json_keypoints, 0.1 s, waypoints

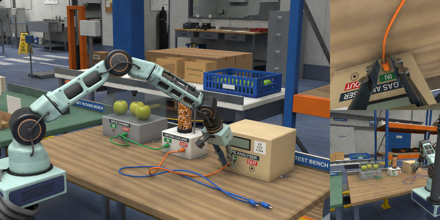R 683 -344 49, 50 -1 -87, 2 100 0, 32. Base. Camera -744 -1305 651, 72 65 -22, 67 -74 0
{"arm": {"points": [623.2, -342.8, 153.1, 682.6, -369.5, 49.1, 683.7, -317.9, 49.2]}, "base": [0.0, 0.0, 0.000]}

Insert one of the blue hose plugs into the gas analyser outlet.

{"arm": {"points": [582.5, -342.5, 197.7, 642.3, -369.4, 94.0, 643.3, -317.8, 94.1]}, "base": [0.0, -0.7, 0.000]}
